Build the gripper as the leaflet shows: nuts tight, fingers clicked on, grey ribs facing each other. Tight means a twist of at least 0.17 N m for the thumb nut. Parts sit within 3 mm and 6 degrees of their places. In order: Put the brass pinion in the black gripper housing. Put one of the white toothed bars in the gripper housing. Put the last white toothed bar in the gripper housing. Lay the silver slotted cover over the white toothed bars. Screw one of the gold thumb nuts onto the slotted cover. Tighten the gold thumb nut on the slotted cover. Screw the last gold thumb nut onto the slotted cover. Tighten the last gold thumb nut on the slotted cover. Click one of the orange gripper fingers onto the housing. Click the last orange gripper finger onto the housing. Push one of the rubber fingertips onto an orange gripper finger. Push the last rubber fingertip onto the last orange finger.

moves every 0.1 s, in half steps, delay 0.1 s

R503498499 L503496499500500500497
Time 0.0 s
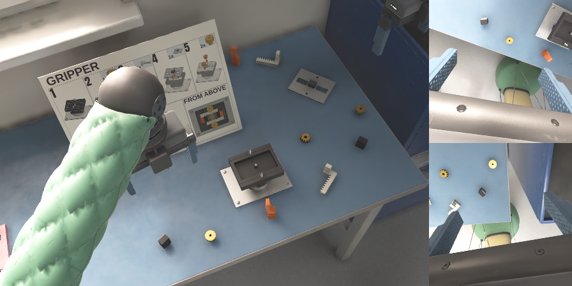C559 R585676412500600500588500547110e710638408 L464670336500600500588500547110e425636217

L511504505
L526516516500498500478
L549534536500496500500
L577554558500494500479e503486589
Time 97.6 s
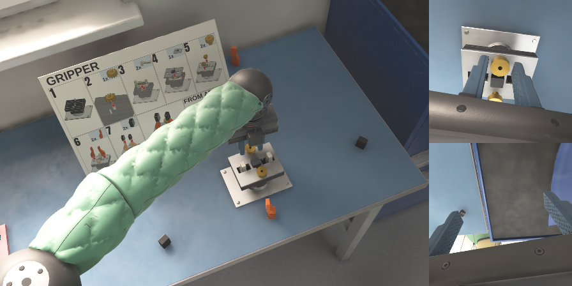C559 R604657452500600500588500547110e716636404 L504721376500600500594500534032e434636275

L499498497500386500500
L499498497500386500500e508488512
L501498498500384500500
L501496498502386501500e509488513
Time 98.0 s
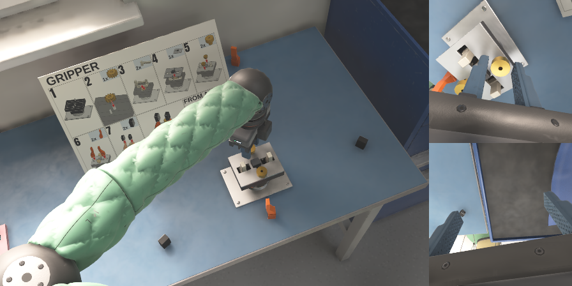C559 R604657452500600500588500547110e716636404 L504721376500600500538500593032e435632276

L499498497502394501500e508488510
L499496497501412498500
L499496497501438498468
L499498497500468500500e506498511
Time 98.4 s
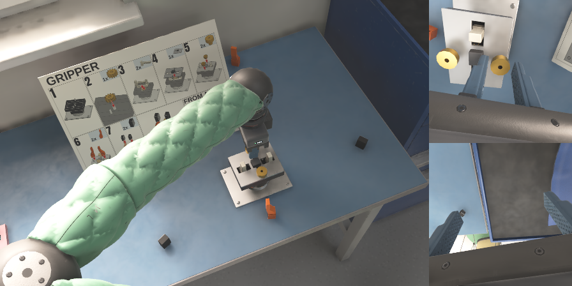C559 R604657452500600500588500547110e716636404 L504721376500600500464500593032e436629276

L499498497
hold
L499498497500518500500
L499498497500560500500
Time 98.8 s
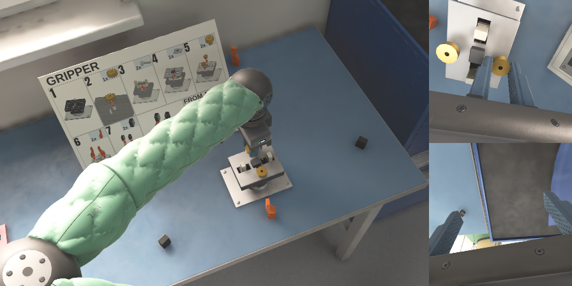C559 R604657452500600500588500547110e716636404 L504721376500600500461500592022e436628276

L499498497500596500500e496522509
L501498498500610500500
L501498498500612500500e496524509
L501498498500614500500
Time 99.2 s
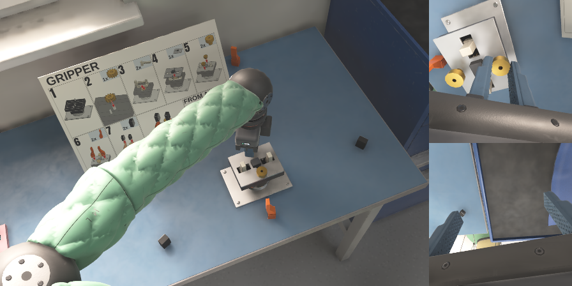C559 R604657452500600500588500547110e716636404 L504721376500600500529500596022e435631276

L501498498500612500500e498522510
L501498498500614500500
L501498498500612500500e497520507
L501498498500612500500
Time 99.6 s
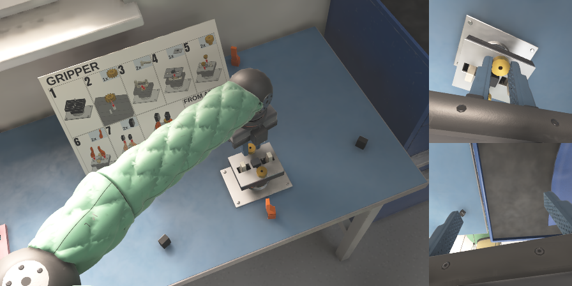C559 R604657452500600500588500547110e716636404 L504721376500600500591500542022e434635275

L501498498500612500500e498518508
L501498498500612500500
L501498498500614500500e498518508
L501498498500612500500
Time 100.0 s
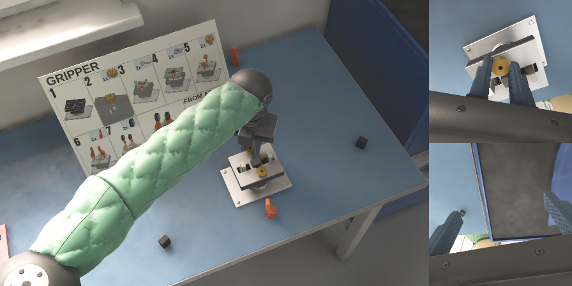C559 R604657452500600500588500547110e716636404 L504721376500600500592500462022e433638275

L501498498500614500500e499520511
L501498498500614500500
L501498498500612500500e501518512
L501498498500614500500
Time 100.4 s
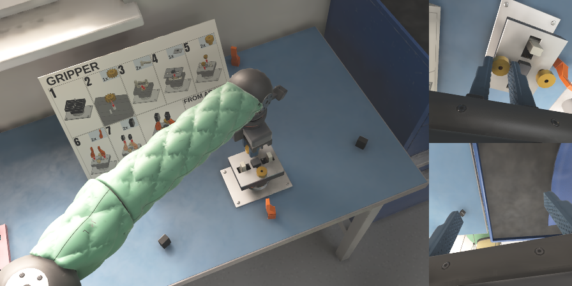C559 R604657452500600500588500547110e716636404 L504721376500600500534500406022e432641275

L501498498500614500500e500516509
L501498498500614500500
L501498498500614500500e500514509
L501498498500614500500
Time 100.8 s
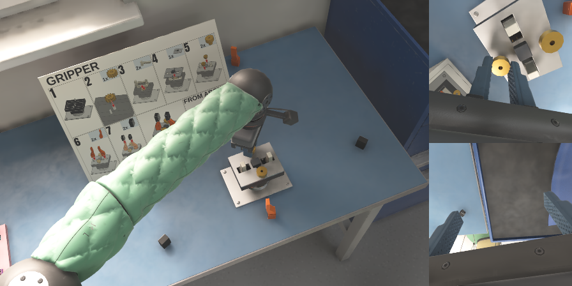C559 R604657452500600500588500547110e716636404 L504721376500600500453500412022e432643275

L501498498500614500500e500516509
L501498498500614500500
L501498498500614500500e500518509
L501498498500608500500e502510510
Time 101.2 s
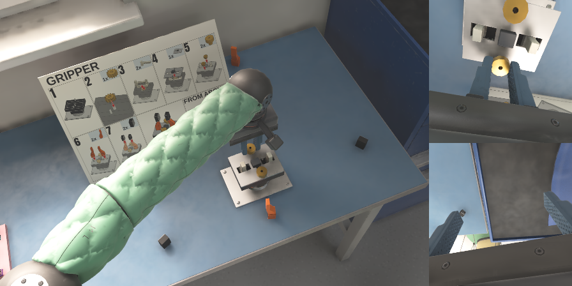C559 R604657452500600500588500547110e716636404 L504721376500600500401500486022e431646275

L501498498500592500500
L501498498500568500500
L501498498500538500500
L501498498500512500500
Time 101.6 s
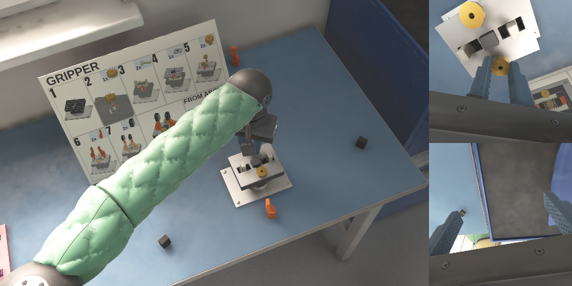C559 R604657452500600500588500547110e716636404 L504721376500600500406500535022e431647275

hold
hold
L501498498500500500510
hold
hold
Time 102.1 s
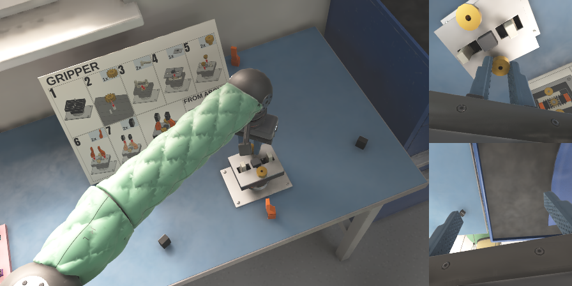C559 R604657452500600500588500547110e716636404 L504721376500600500407500538030e431647275

L499498497500498500500
L499498497500488500500
L499498497500448500500e503498508
L499498497500408500500
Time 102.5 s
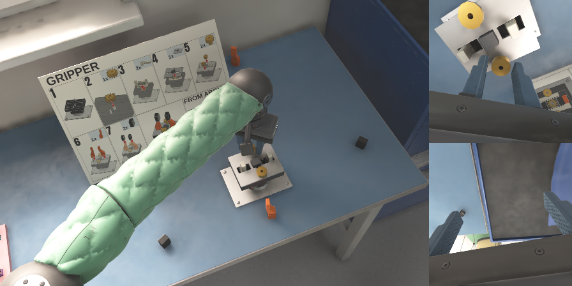C559 R604657452500600500588500547110e716636404 L504722376500600500405500530032e431647275

L499496497500390500500e506494511
L499498497500388500500
L499496497502386501500e505494509
L499498497502386501500
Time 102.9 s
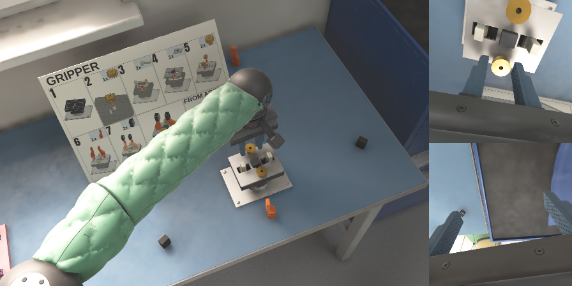C559 R604657452500600500588500547110e716636404 L504722376500600500412500453032e431645275

L499496497500386500500e505492509
L499498497500386500500
L501496498500388500500e506492511
L501498498501388498500
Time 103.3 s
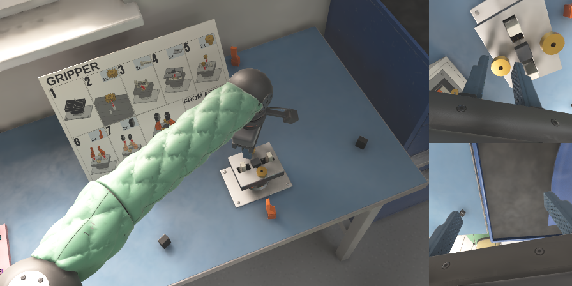C559 R604657452500600500588500547110e716636404 L504721376500600500486500401032e432642275

L499496497500388500500e506494511
L500498496500388500500
L499496497500388500500e508490512
L499498497500388500500
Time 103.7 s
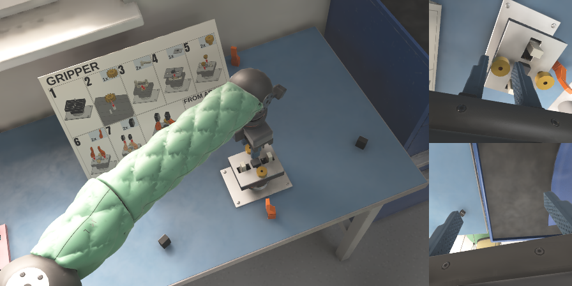C559 R604657452500600500588500547110e716636404 L504721376500600500556500417032e432641275

L501496498500386500500e506492511
L499498497500386500500
L499498497500388500500e505492509
L499498497501388498500
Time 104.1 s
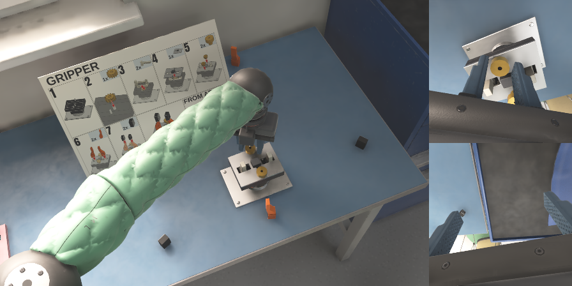C559 R604657452500600500588500547110e716636404 L504722376500600500600500496032e433637275

L499496497502388501500e507488510
L499498497500384500500
L501496498500386500500e508488512
L499498497500386500500
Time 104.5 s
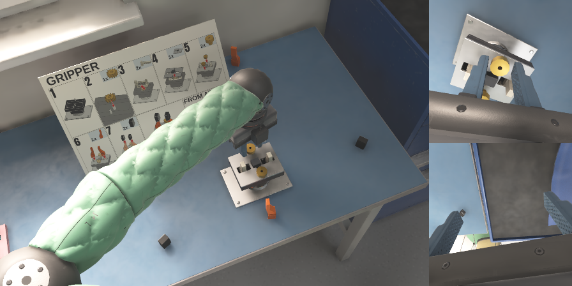C559 R604657452500600500588500547110e716636404 L504721376500600500577500564032e434635276

L499498497500388500500e508486510
L499498497501386498500
L501496498502388501500e508486510
L500498496500404500500
